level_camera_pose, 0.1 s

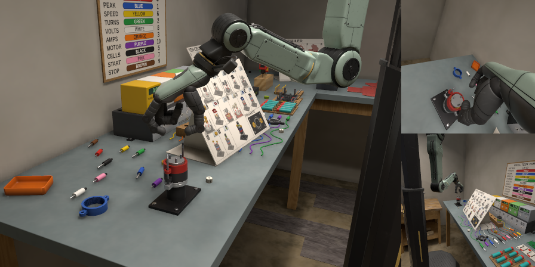R -55 276 756, 0 100 0, -100 0 -4, 25, tips 22 26 129, 22 87 130, 8 52 89, -14 48 79. Base. Camera 443, 0 34 94, 100 -1 0
R486569439500600500400500496025t500500500i500500500m500500500r500500500 B500500500

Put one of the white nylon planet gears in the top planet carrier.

R486569439500600500400500496026t500499501i499502503
